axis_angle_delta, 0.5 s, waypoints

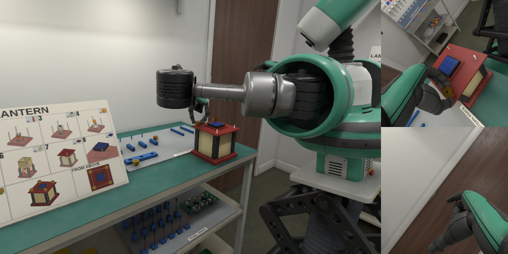R 564 -382 329, 65 0 -76, 76 -1 65, 72, tips 16 -12 123, 15 106 123, 6 44 74, -10 40 66, -21 39 59. L 498 129 160, 0 0 -100, 38 93 0, 23, tips 15 -27 125, 24 -65 126, 6 -65 125, -10 -42 56, -22 -42 51. Base. Camera -178 728 416, 74 -61 -30, -63 -78 4

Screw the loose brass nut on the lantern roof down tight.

right position: 0.0 0.0 0.1; gripper: 7.1; thumb: 0.0 0.1 0.0; index: 0.0 -0.1 0.1; middle: 0.0 0.0 0.0; little: 0.0 0.0 0.0
left position: -0.1 0.0 0.0; rotation: -0.01 0.00 1.00 56.6; gripper: 2.9; thumb: 0.0 0.2 0.0; index: 0.0 -0.5 0.0; middle: 0.0 -0.3 0.0; ring: 0.0 0.1 0.3; little: 0.0 0.1 0.3
base: 0.0 0.0 0.0
